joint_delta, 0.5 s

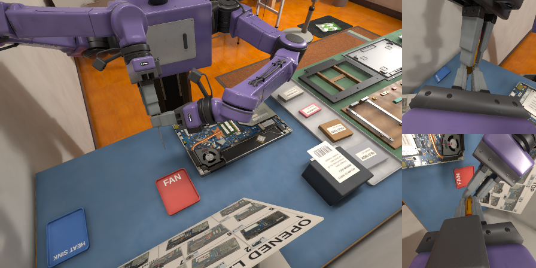R joints 136 46 74 132 -63 -94 8, 440 -111 1016, 60 0 -80, 77 26 58, 16. L joints 84 25 100 85 -12 -71 96, 461 -105 995, -39 -87 -31, -69 50 -52, 15. Torso joints 632. Base. Camera 846 -97 1390, -60 16 -78, 31 95 -4

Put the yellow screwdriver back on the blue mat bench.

R505498500502504496503516 L500500500501499501500485 B500500500
